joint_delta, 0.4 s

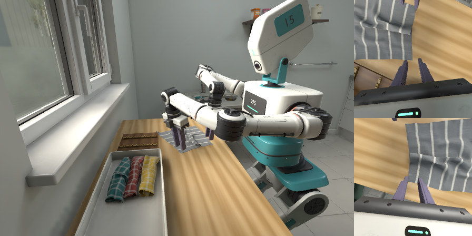R joints 114 34 -98 131 -78 80 83, 320 -93 46, 11 2 -99, 21 -98 0, 33. L joints 94 10 -84 69 -77 97 -85, 484 0 49, -17 -12 -98, -57 82 -1, 34. Torso joints 212. Base. Camera 561 803 485, -7 -94 -34, -100 8 -1

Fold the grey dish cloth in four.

R486496484510469486541500 L485454491467489493454500 B500500500
